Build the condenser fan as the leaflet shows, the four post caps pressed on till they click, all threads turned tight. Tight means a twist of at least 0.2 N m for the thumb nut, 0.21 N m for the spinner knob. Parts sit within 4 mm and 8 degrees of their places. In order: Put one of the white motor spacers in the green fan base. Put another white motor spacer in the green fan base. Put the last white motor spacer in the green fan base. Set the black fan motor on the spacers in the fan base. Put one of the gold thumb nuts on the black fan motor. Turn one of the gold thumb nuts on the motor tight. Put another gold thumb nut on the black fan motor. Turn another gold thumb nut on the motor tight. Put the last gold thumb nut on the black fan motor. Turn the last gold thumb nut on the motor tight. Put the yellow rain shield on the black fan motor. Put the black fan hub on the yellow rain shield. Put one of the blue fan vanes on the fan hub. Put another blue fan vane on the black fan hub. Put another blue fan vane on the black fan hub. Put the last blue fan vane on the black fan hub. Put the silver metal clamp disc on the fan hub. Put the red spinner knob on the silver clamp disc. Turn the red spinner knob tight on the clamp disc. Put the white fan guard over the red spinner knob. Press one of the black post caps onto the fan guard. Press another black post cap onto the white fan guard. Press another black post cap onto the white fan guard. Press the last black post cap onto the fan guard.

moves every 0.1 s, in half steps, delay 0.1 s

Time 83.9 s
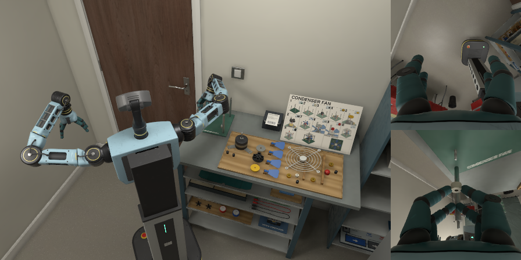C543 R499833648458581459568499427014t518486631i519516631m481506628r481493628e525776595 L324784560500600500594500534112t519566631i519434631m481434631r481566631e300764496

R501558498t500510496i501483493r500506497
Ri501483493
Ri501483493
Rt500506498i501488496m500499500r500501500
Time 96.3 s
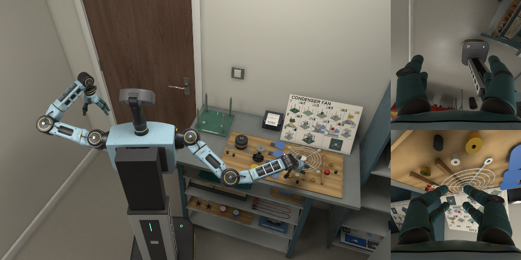C543 R633841532552571548433500574026t518479632i519521631m481521631r481479631e530808491 L346784600500600500600500498112t519566631i519434631m481434631r481566631e300764550

R502522505
hold
hold
hold
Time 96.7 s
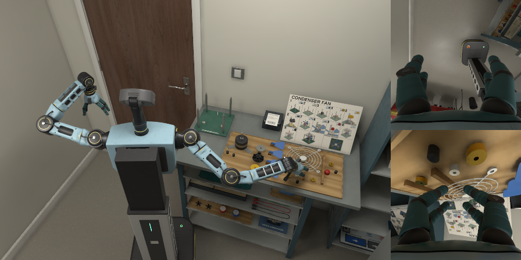C543 R634845533552571547433500574026t518479632i519521631m481521631r481479631e530809492 L345784600500600500600500498112t519566631i519434631m481434631r481566631e300764550

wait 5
R501512498
R502526496
R502538496
R499540497
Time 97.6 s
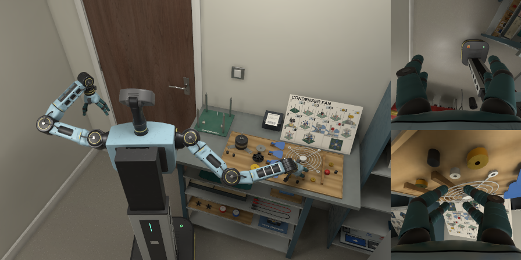C543 R634849533552571547433500574026t518479632i519521631m481521631r481479631e530809493 L345784600500600500600500498112t519566631i519434631m481434631r481566631e300764550

R499534497
R498526499
hold
hold
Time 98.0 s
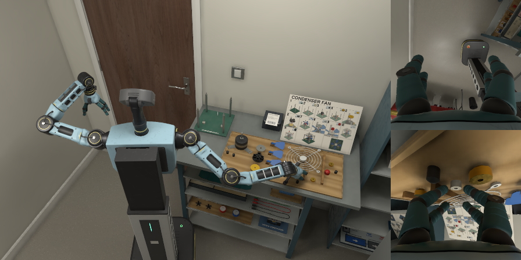C543 R634854532552571547433500574026t518479632i519521631m481521631r481479631e530811494 L345784600500600500600500498112t519566631i519434631m481434631r481566631e300764550

hold
Rt500506500i500495500m500494500r500505500
hold
Rt500506500r500506500
Rt500505500i500495500m500495500r500505500
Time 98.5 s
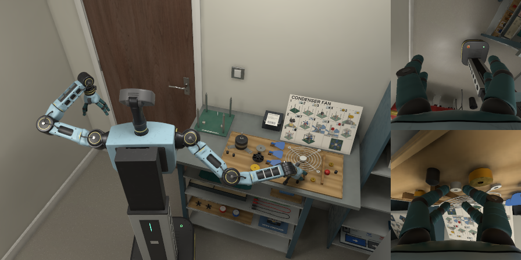C543 R634854532552571547433500574018t518483632i519518631m481517631r481483631e530811494 L345784600500600500600500498112t519566631i519434631m481434631r481566631e300764550

Rt500503499i500497499m500497499r500503499
Rt500506497i500491497m500492497r500507497
Rt500509496i500486495m500488495r500511495
Rt500506497i500490496m500494497r500506497
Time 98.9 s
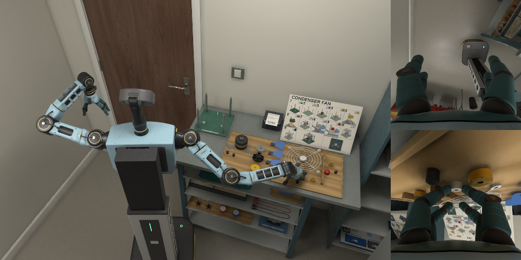C543 R634854532552571547433500574015t518486631i519517631m481511630r481488630e530811494 L345784600500600500600500498112t519566631i519434631m481434631r481566631e300764550

Rt500503499i500492497m500499499r500501499
R498494499r500498501
R498488499
R498478499t500504499
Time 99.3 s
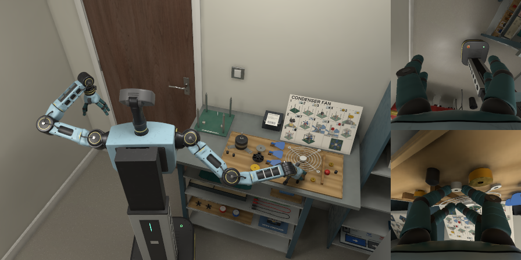C543 R634854532552571547433500574015t518485631i519517631m481508628r481491628e530811494 L345784600500600500600500498112t519566631i519434631m481434631r481566631e300764550

R498468499e499496497
R499458497
R499452497
R500456500
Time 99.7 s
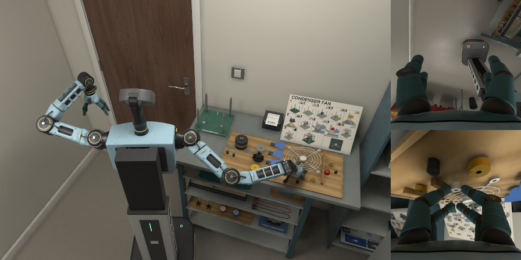C543 R634848532552571547433500574015t518485631i519516631m481508628r481491629e530809493 L345784600500600500600500498112t519566631i519434631m481434631r481566631e299764550

R500462500
hold
R498488499
hold
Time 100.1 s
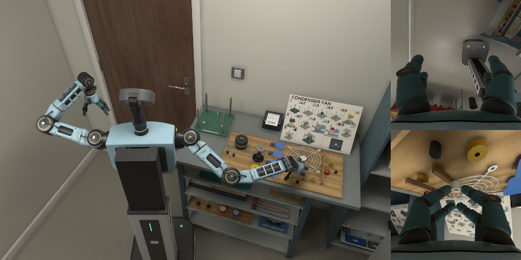C543 R634843532552571547433500574015t518485631i519516631m481508628r481491629e531808492 L345784600500600500600500498112t519566631i519434631m481434631r481566631e299764550

hold
hold
R487494516501498498500
R470488537
R447480567500496500500
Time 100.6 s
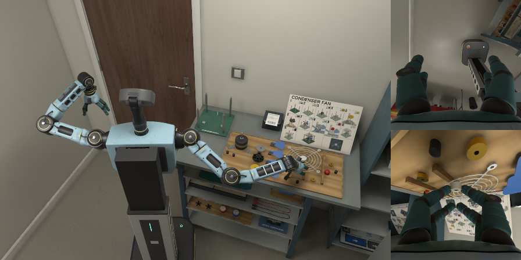C543 R633842534552571548433500574015t518485631i519516631m481508628r481491629e529808491 L345784600500600500600500498112t519566631i519434631m481434631r481566631e299764550

R428474592500494500500e476514484
R414470610500490500500t500506498i500491497m500499500r500502499
R408468620502488501500t500507498i500489496m500497499r500504499
R406466626502488501500t500508497i500488495m500495498r500505498e503468477
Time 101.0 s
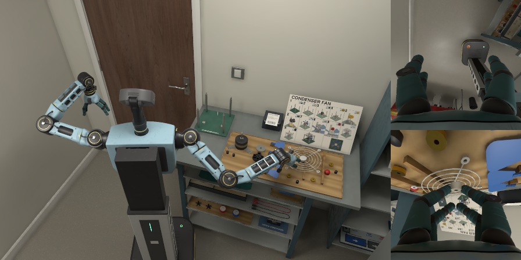C543 R622838549551571549431501572015t518485631i519516631m481508628r481491629e526810488 L345784600500600500600500498112t519566631i519434631m481434631r481566631e300764550

R403468627502488501500t500508497i500486495m500494498r500505498e520430472
R401468626501486503500t500509496i500484493m500494497r500506497e535402473
R398470627501484503500m500494497e541416495
R398470627501482503500m500494497r500506497e543446517
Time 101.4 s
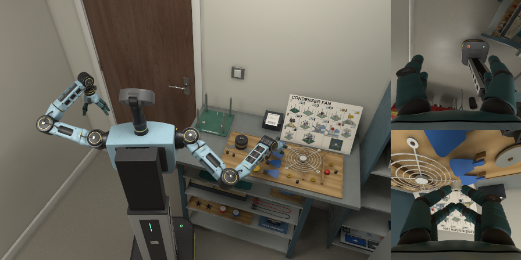C543 R607833569548570552426501568014t518486630i519516631m481506628r481493628e530798484 L345784600500600500600500498112t519566631i519434631m481434631r481566631e300764550

R400470628501482503500i500484493e542472534
R401470626501484503500e545486549
R403468627502484501500e548488558
R404466625500484500500t500506499i500489496m500499500r500501500e551484571
